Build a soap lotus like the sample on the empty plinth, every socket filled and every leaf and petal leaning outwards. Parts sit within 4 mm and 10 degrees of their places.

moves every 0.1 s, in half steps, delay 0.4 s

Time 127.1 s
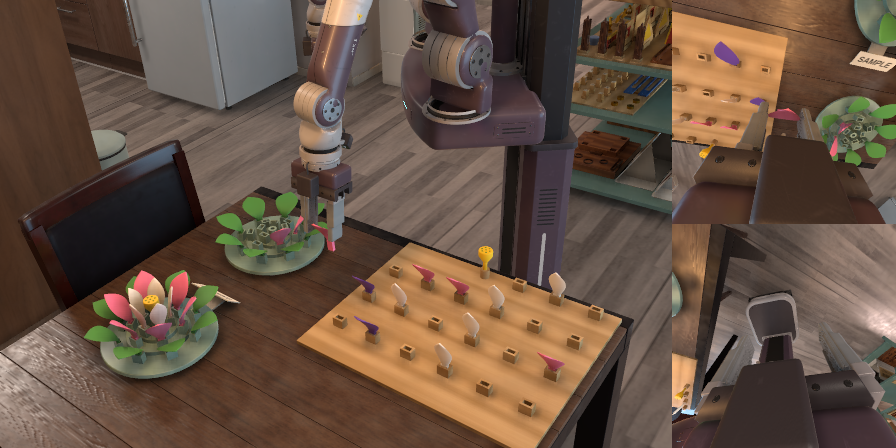C533 R481665659499600500500500600094e517550666 L472674524494599491421500561044e511560551

L411494592
L415496588
L431506572
L449518553
L473522530
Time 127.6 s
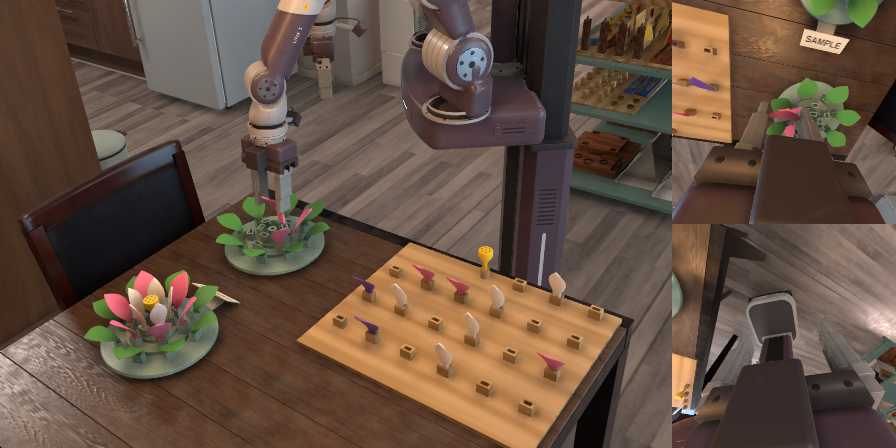C533 R481665659499600500500500600094e517550666 L449672548494599492421500561044e499563563

L491520511
L500510502
L502502500500500500500
hold
hold
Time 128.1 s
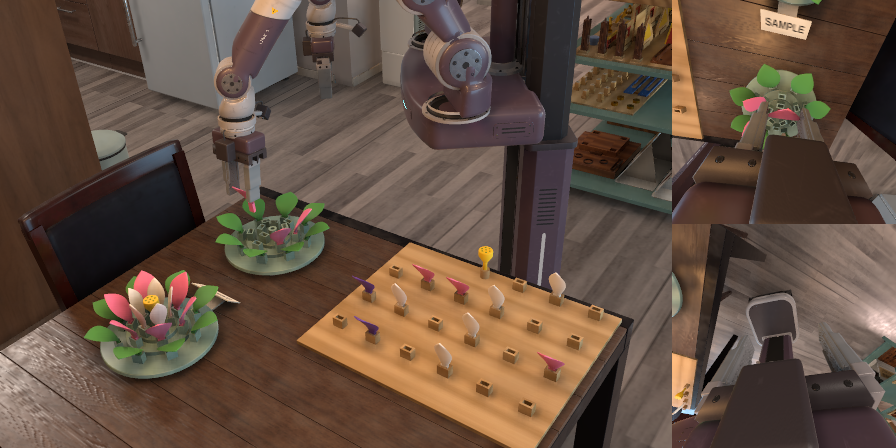C533 R481665659499600500500500600094e517550666 L440677557493599493421499561044e491569568

L502510500500500502500
L502524500
L502540500502500504500
L502552500502500504500
L502552500502500504500
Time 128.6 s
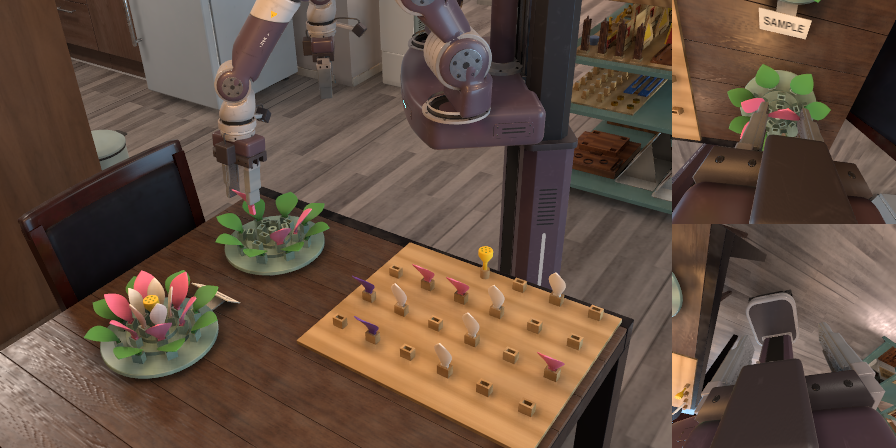C533 R481665659499600500500500600094e517550666 L440678557493599492421499561044e491570568

L502544500
L502530500
L502516500
L502506500
hold
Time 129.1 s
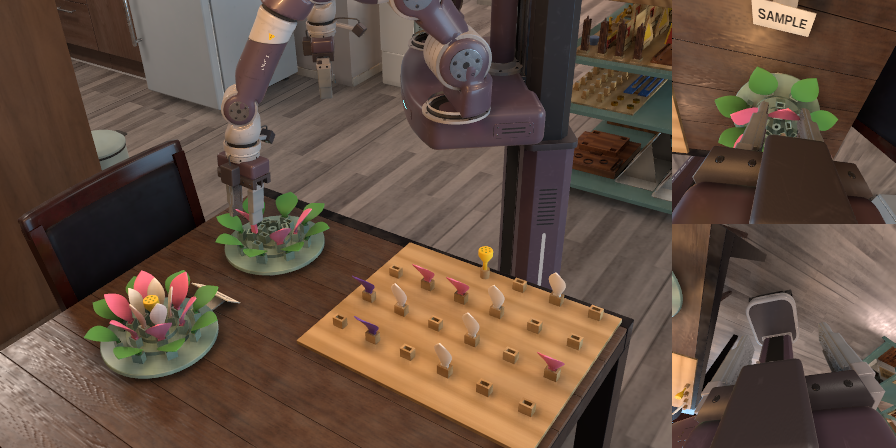C533 R481665659499600500500500600094e517550666 L440692557490599494421496561044e486577567

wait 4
L504498500
hold
hold
hold
L502500500
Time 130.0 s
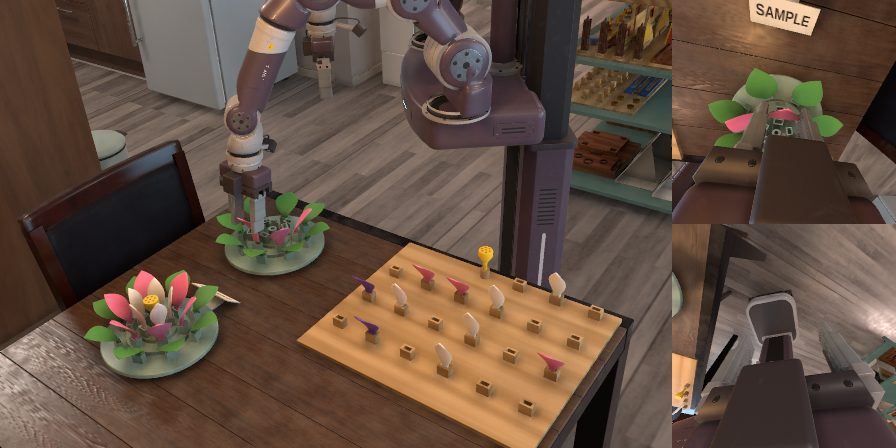C533 R481665659499600500500500600094e517550666 L440693557490599494421496561044e485579567

L502504502498500500500
L502510502
L502512500
L504516500
L502516500
L502514500
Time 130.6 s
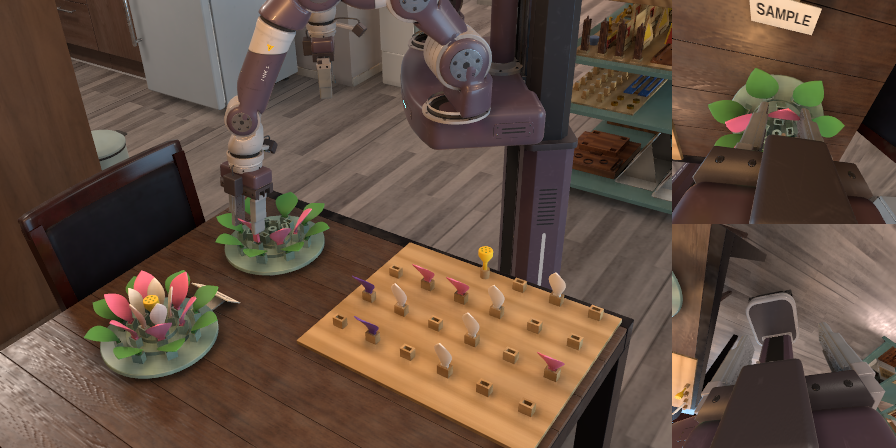C533 R481665659499600500500500600094e517550666 L440694557490599493421497561044e484580567

L502508500
hold
L502500500
hold
hold
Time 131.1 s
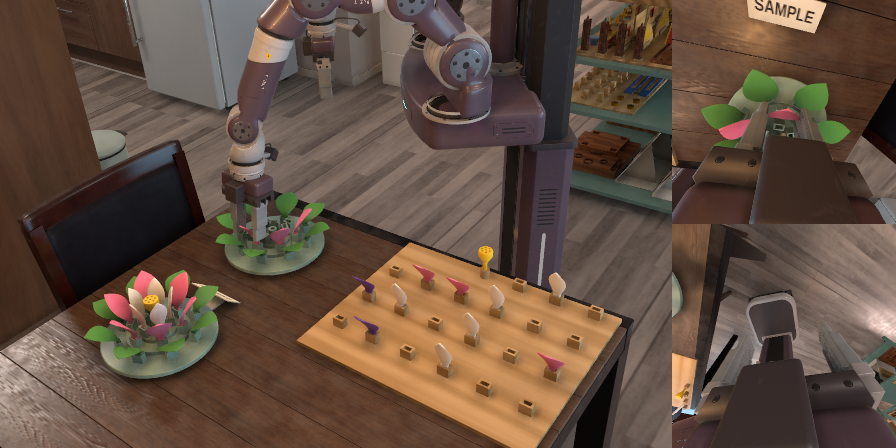C533 R481665659499600500500500600094e517550666 L440698557490599493421497561044e483583566

L502498500500500500510
hold
hold
hold
hold
hold
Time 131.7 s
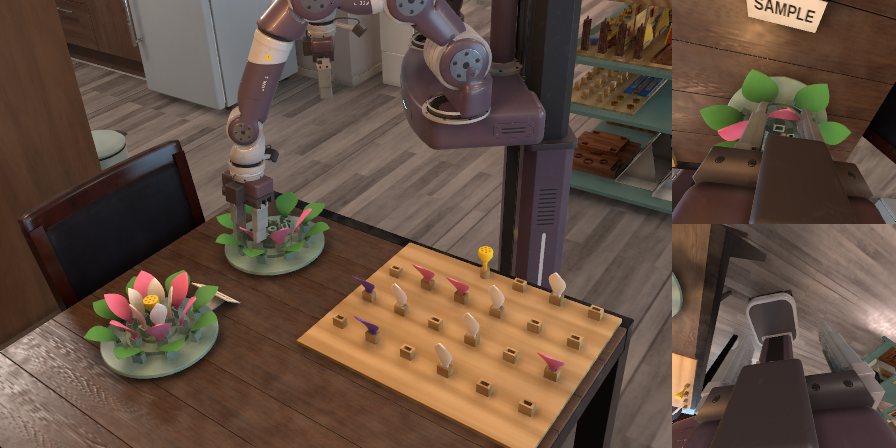C533 R481665659499600500500500600094e517550666 L440699557490599493421497561054e483583566

L502480500
L504460498
L519440492
L540430480500500500505
L572448459502500498500
L600478443502500496500
L613498435503500494500
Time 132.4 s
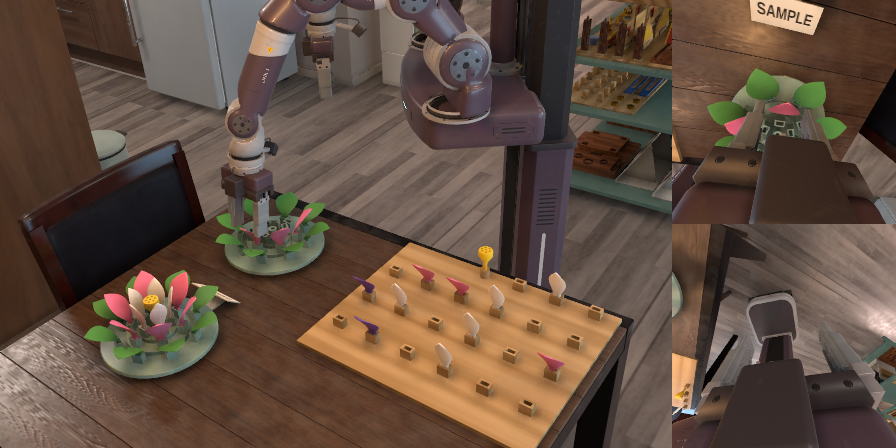C533 R481665659499600500500500600094e517550666 L442690555490599493421496561054e486577566

L615502435503500494500
L615502437503500494500
L618502439503500494500
Re502500500 L620502441503500494500e549486447
L620502443503500494500e553490447
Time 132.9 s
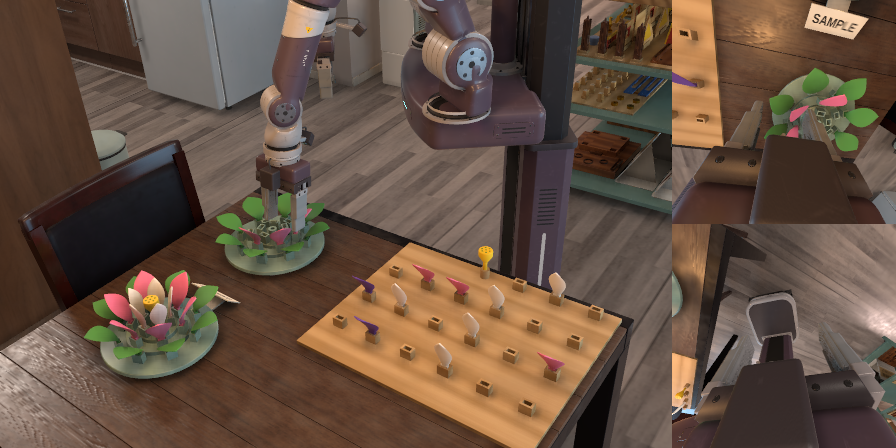C533 R481665659499600500500500600094e517550666 L466685541492600495421497561059e500566557

Re504500500 L622502446e559492450
L623502450501500494500e567496456
L625502454501500494500e568498458
L627504456503500494500
L626504460503500494500
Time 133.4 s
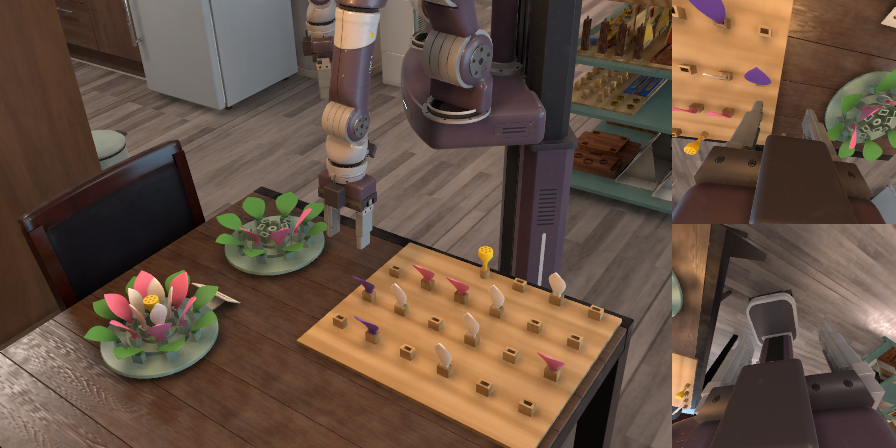C533 R481665659499600500500500600094e517550666 L496686525495600498421497562059e515563543

L620506464501500494500
L599514472
L572522481
L541524492
L516520498
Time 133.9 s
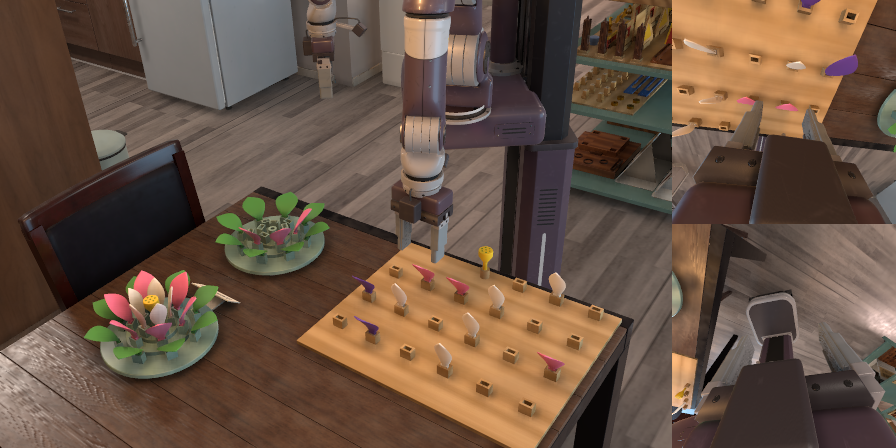C533 R481665659499600500500500600094e518550666 L528687513498600500421498562059e535563534

L504512500
L500504500500500498500
hold
hold
L502510502498500500500
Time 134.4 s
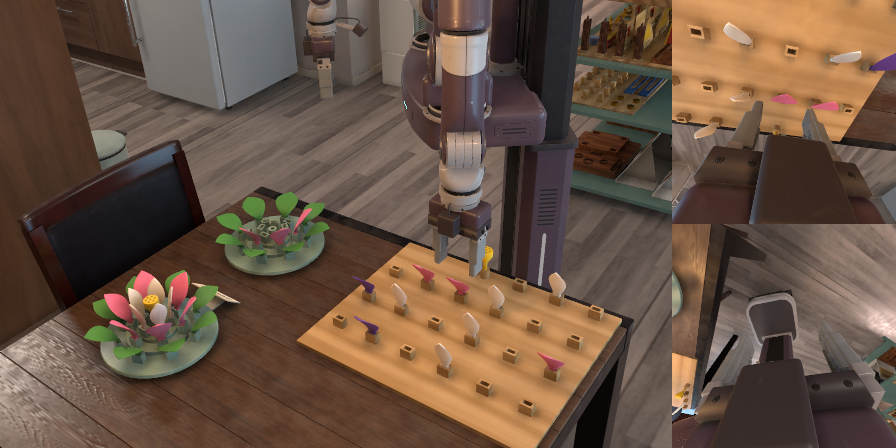C533 R481665659499600500500500600094e518550666 L538692511499600500421499562059e541567528

L500524502496498500500
L500534502
L500536502
L500532500
L502526502
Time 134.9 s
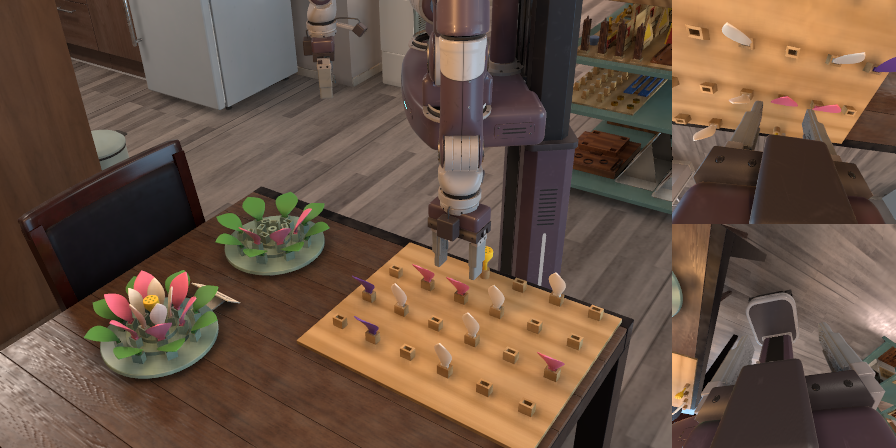C533 R481665659499600500500500600094e518550666 L538695510500600499421500561059e540570526

L502514502
hold
L500498502
L500498502500500500460
L500498502500500500460
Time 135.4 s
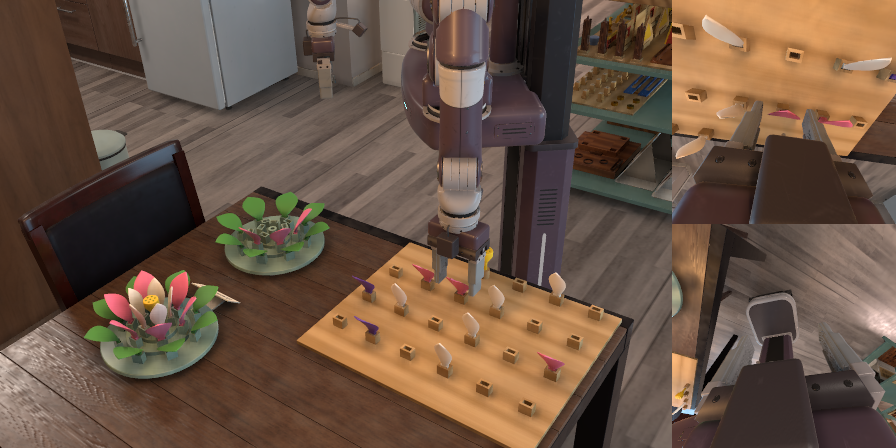C533 R481665659499600500500500600094e518550666 L538703510500600499421501561059e540577522

L500498502500500500460
L500498502500500500490
L500498502500500500490
L502498502500500500490
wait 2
L500498502
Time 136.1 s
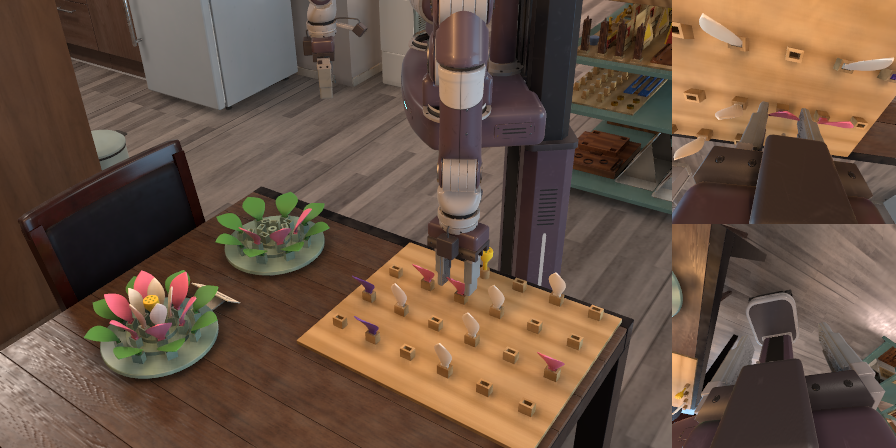C533 R481665659499600500500500600094e518550666 L538703511500600499421501561044e540577522

hold
hold
L502482500
L502462500
Re502500500 L500438502e501446530
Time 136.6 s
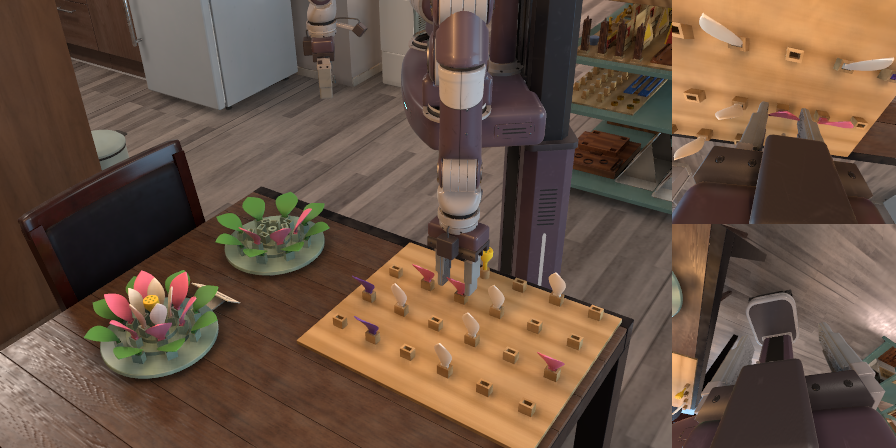C533 R481665659499600500500500600094e518550666 L538703511500600499421500561044e540577522

L496420504
L477408508500502500500
L454408516500506498500
L421436528502514498500
L392470538502524500500
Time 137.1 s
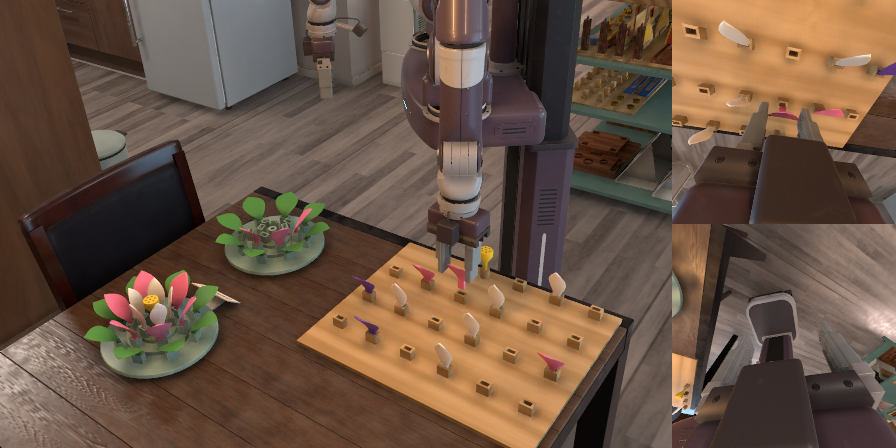C533 R481665659499600500500500600094e518550666 L537689511500600498421501561044e540566529

L379488542502532502500
L379494544502534504500
L381494551502532504500
L382494555502532502500
L385494561502532502500
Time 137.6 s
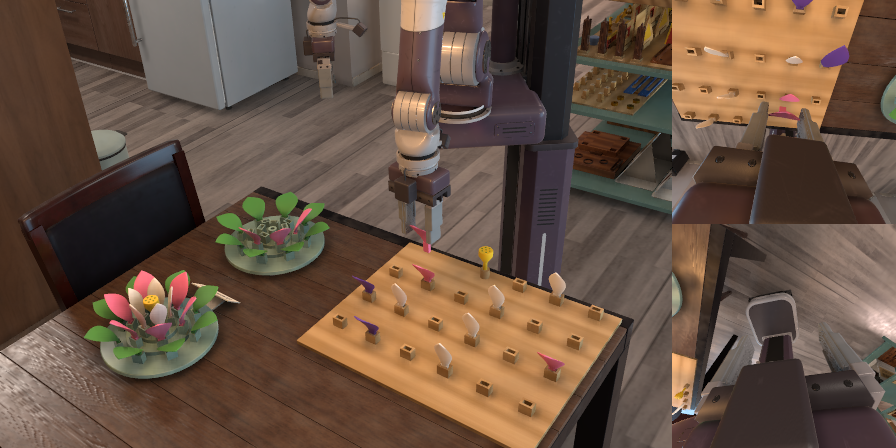C533 R481665659499600500500500600094e518550666 L516677518502600498432503573044e528556544

L387494565504534504500
L389494569504534504500
Re492496499 L390494572502534502500e472508521
L394494576502536502500
L396492578502536502500
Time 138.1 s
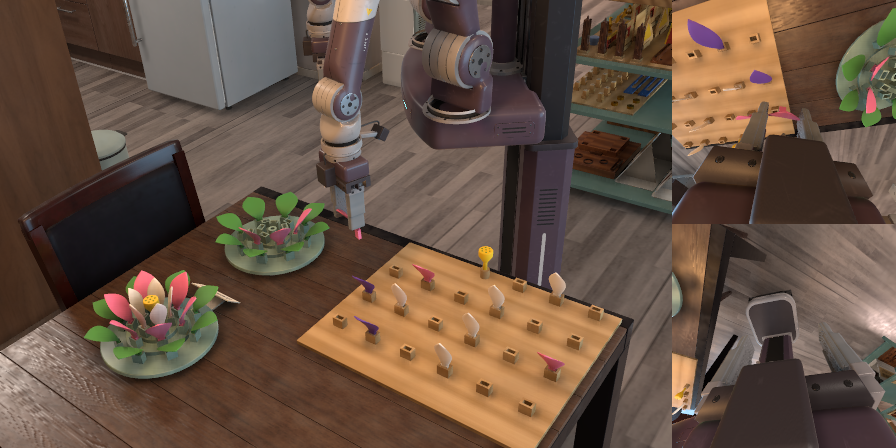C533 R481665659499600500500500600094e518550666 L485676532501600498456502590044e512558553

L397494582502538502500
L399492583502538502500
L403494583502538502500
L408496579502536502500
L423506567502526502500
